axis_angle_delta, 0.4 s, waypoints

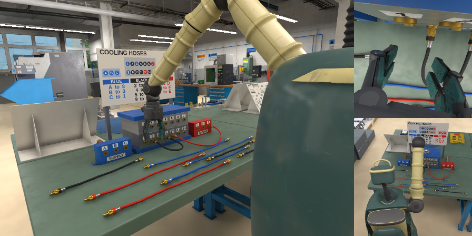R 756 -269 94, 2 -1 -100, -44 -90 0, 65. Base. Camera 73 458 391, 59 -78 -21, -80 -59 -3

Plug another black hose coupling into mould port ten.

position: 0.8 5.6 -1.0; rotation: 0.00 0.00 -1.00 25.5; gripper: 6.4
base: 0.0 0.0 0.0
